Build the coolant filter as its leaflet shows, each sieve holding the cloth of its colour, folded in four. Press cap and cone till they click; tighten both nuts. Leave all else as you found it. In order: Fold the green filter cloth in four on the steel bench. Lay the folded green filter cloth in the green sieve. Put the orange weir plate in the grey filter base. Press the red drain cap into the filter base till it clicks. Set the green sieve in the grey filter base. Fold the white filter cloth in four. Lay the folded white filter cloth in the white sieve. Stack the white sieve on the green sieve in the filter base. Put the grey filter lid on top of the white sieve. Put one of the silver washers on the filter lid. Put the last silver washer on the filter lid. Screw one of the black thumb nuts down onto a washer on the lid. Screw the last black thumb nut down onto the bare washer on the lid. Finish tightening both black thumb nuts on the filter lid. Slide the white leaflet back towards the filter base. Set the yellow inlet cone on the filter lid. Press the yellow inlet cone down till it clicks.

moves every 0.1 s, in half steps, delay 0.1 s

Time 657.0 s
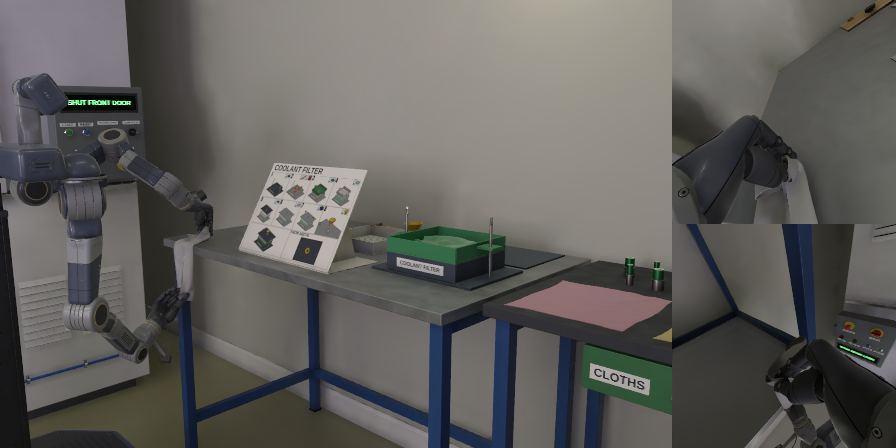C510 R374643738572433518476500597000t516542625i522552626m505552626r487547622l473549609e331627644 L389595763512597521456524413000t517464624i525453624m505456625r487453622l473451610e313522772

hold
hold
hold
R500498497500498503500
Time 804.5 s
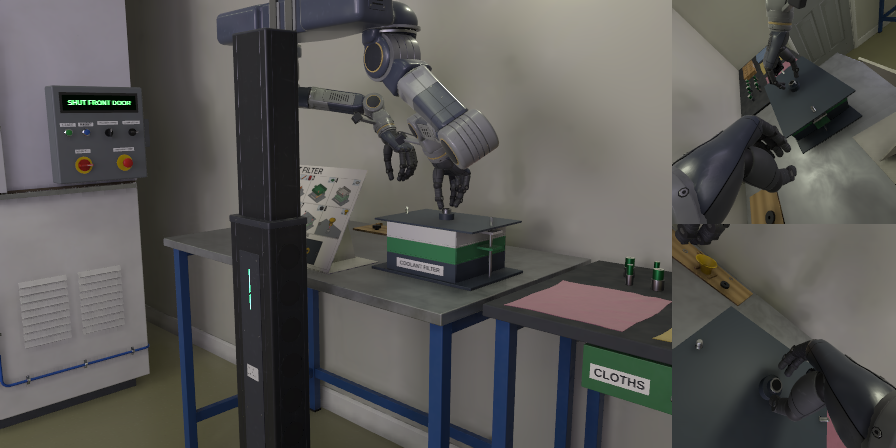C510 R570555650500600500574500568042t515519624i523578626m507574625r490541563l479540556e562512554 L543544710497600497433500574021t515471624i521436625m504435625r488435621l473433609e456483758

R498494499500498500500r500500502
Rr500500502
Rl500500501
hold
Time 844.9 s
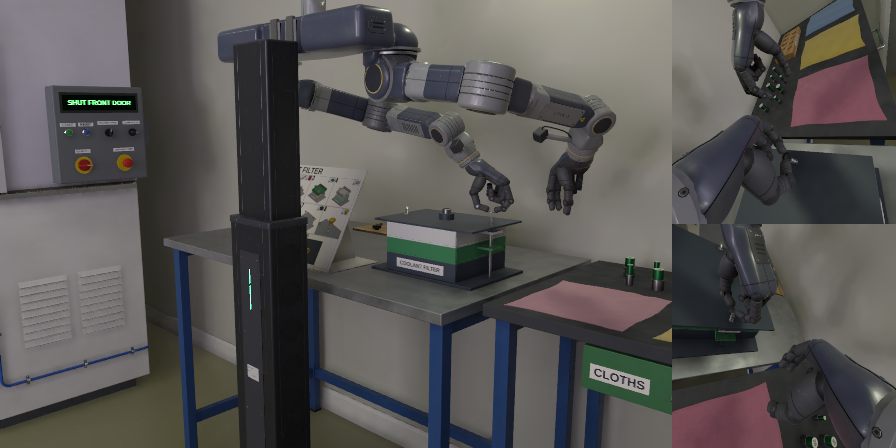C510 R628553605500600500498500600052t515513624i523580626m507580625r490541566l478540559e566488541 L593560626500600500402500522003t518467606i519442608m506455564r490459558l478459552e529499701

hold
hold
L499496502
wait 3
L496504502
L496508502
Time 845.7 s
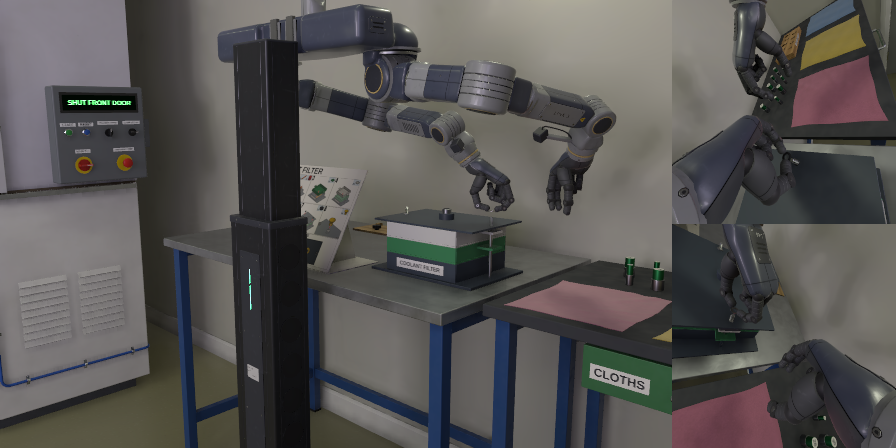C510 R628553605500600500498500600052t515513624i523580626m507580625r490541566l478540559e566488541 L594560626500600500402500522003t518467606i519442608m506455564r490459558l478459552e529499701

L496512502
L496510502
L496506502
hold
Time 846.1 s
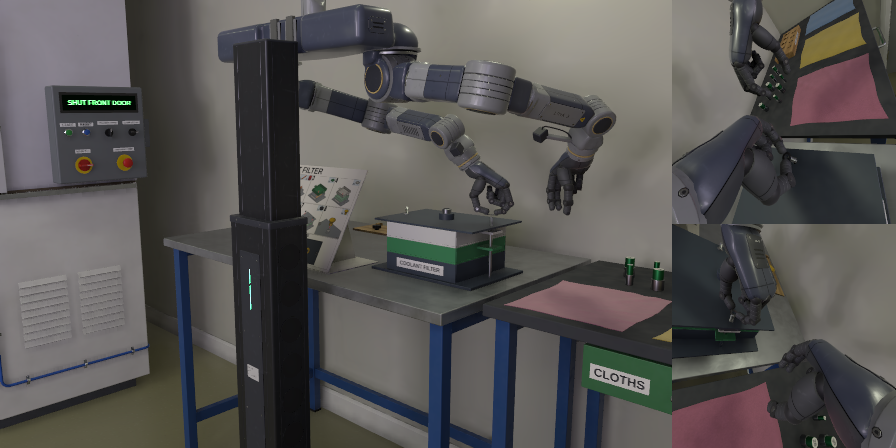C510 R628553605500600500498500600052t515513624i523580626m507580625r490541566l478540559e566488541 L594562626500600500402500522003t518467606i519442608m506455564r490459558l478459552e529500701

hold
hold
L497500498
L497502498
hold
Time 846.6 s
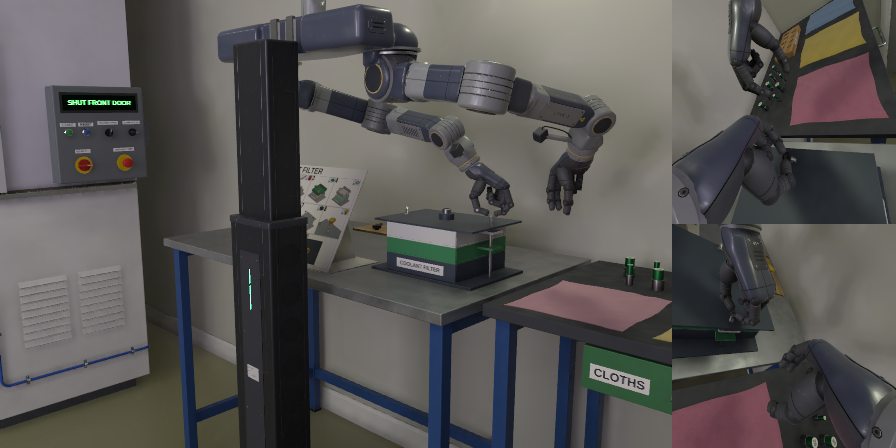C510 R628553605500600500498500600052t515513624i523580626m507580625r490541566l478540559e566488541 L594562626500600500402500522003t518467606i519442608m506455564r490459558l478459552e529500701

hold
hold
L497500500t500498499i500505497r500499499
L497502500
L497502500
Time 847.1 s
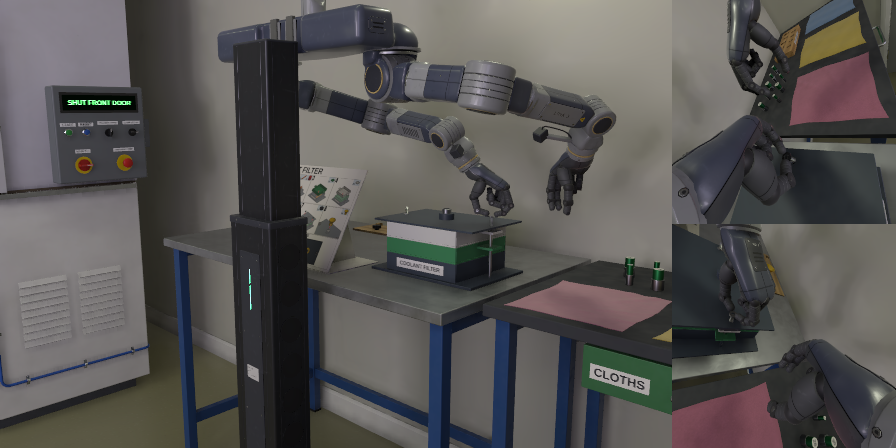C510 R628553605500600500498500600052t515513624i523580626m507580625r490541566l478540559e566488541 L594563626500600500402500522003t518467607i518442608m506455564r490458557l478459552e529501701

L497502500t500499499i501503498m500500501r500500501
L497502500m500501502l501501501
L496502502m500501503r500501502l501501502
L496502502r500501502
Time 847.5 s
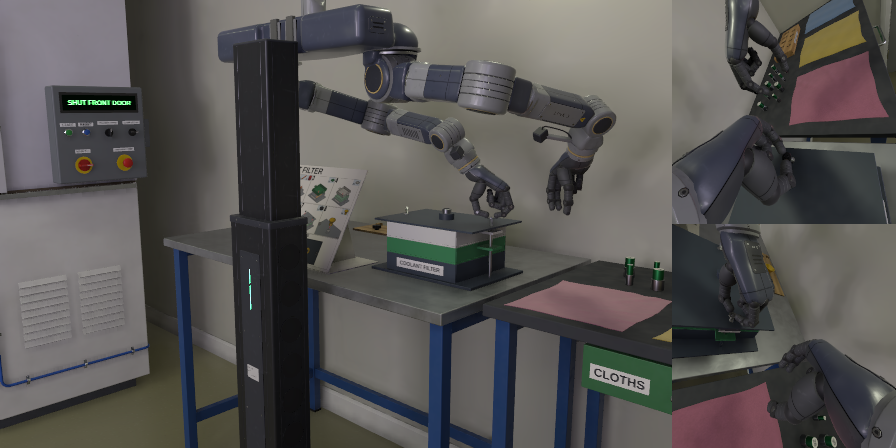C510 R628553605500600500498500600052t515513624i523580626m507580625r490541566l478540559e566488541 L594564626500600500402500522003t518467607i519442608m506456566r490458558l479460553e529501701

L497502500
hold
hold
hold
L497502500
